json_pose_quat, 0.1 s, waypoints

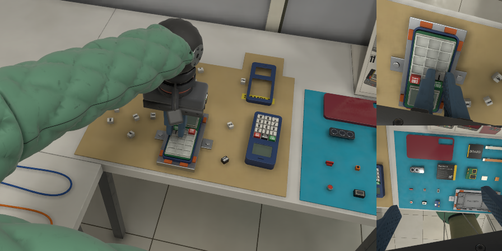R 593 81 1110, 0 0 -100, 0 -100 0, 110. L 595 520 850, 0 0 -100, 30 96 0, 13. Base. Camera 98 547 1458, 64 -7 -77, -8 -100 2
{"right": {"position": [0.593, 0.081, 1.110], "rotation": [0.001, 1.000, 0.000, -0.001], "gripper": 0.110}, "left": {"position": [0.595, 0.520, 0.850], "rotation": [0.001, 0.150, 0.989, 0.002], "gripper": 0.013}, "base": [0.000, 0.000, 0.000]}

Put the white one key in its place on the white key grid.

{"right": {"rotation": [0.001, 1.000, 0.000, 0.000]}, "left": {"position": [0.595, 0.521, 0.849], "rotation": [0.002, 0.149, 0.989, 0.000], "gripper": 0.017}}
